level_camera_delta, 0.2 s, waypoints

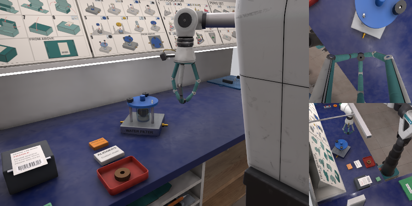R 108 274 780, -1 100 1, 35 0 94, 21, tips 0 -16 198, 16 10 199, -14 8 199. Base. Camera 408, -1 35 94, 100 2 0

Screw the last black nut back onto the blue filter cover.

R466455497500434499485t500512496i484490493m516490494 B500500500
